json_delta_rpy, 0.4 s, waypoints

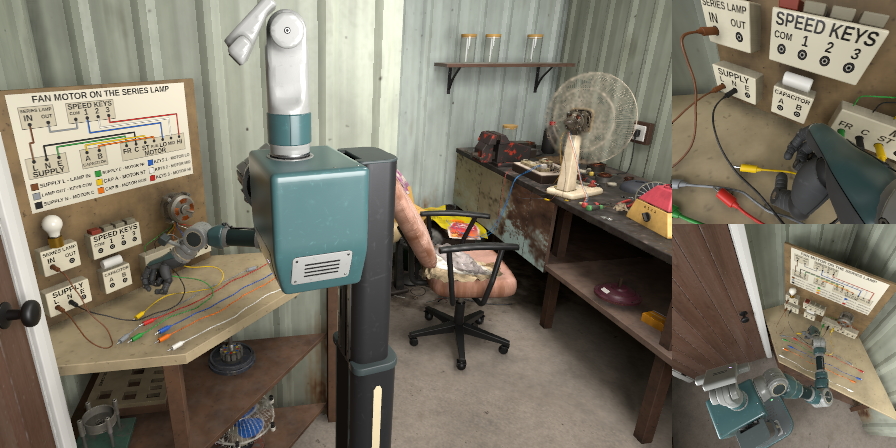R 335 -534 847, 34 28 -90, 63 -77 0, 10, tips 17 30 106, 18 65 108, 6 43 74, -10 40 66, -21 39 60. Base. Camera 248 788 1520, -31 -88 -35, -94 34 0

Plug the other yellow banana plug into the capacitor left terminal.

{"arm": {"position": {"x": 36.9, "y": 31.6, "z": -24.9}, "rotation": {"roll": -0.1, "pitch": -0.3, "yaw": 14.1}, "thumb": {"thumb_x": 0.0, "thumb_y": -0.1, "thumb_z": 0.0}, "index": {"index_x": -0.1, "index_y": 0.2, "index_z": 0.0}, "middle": {"middle_x": 0.4, "middle_y": 0.5, "middle_z": -0.2}, "ring": {"ring_x": -0.1, "ring_y": 0.0, "ring_z": -0.4}, "little": {"little_x": -0.6, "little_y": 0.1, "little_z": -0.6}}, "base": {"forward": 0.1, "left": -0.1, "turn_left": 0.0}}
